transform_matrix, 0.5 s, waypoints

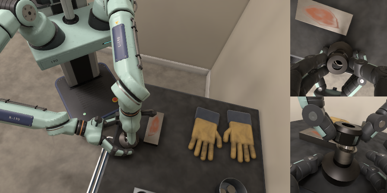R 724 -55 22, 55 78 -30, 83 -53 15, 82, tips 0 -43 176, 15 68 178, -15 53 179. L 727 -53 96, 0 0 -100, 92 -40 -1, 41, tips 0 31 176, 15 -32 178, -15 -32 178. Camera 978 -207 816, -41 34 -85, 53 85 8
right matrix: 0.040 0.834 0.551 0.724 0.329 -0.532 0.781 -0.055 0.944 0.150 -0.295 0.022; gripper: 0.082; thumb: 0.000 -0.043 0.176; index: 0.015 0.068 0.178; middle: -0.015 0.053 0.179
left matrix: 0.400 0.916 -0.004 0.727 0.916 -0.400 0.004 -0.053 0.002 -0.005 -1.000 0.096; gripper: 0.041; thumb: 0.000 0.031 0.176; index: 0.015 -0.032 0.178; middle: -0.015 -0.032 0.178

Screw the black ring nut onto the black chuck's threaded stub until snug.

right matrix: 0.039 0.835 0.550 0.723 0.334 -0.529 0.780 -0.054 0.942 0.153 -0.299 0.022; gripper: 0.067; thumb: 0.000 -0.031 0.174; index: 0.015 0.068 0.179; middle: -0.015 0.033 0.177
left matrix: 0.401 0.916 -0.003 0.734 0.916 -0.401 0.003 -0.057 0.002 -0.004 -1.000 0.086; gripper: 0.027; thumb: 0.000 0.022 0.174; index: 0.015 -0.025 0.176; middle: -0.015 -0.025 0.176
